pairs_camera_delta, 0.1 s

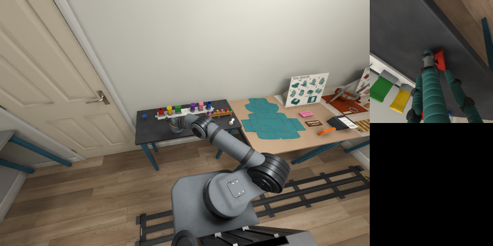R -69 44 1047, -6 13 99, 11 99 -12, 56. Base. Head -9 52. Camera 882, 0 -61 -79

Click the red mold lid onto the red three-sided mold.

position x=+0 y=-2 z=-3 rotation rx=+0.0 ry=-0.2 rz=-0.2 grip=-10 | base forward=+0 left=+0 turn_left=+0.0
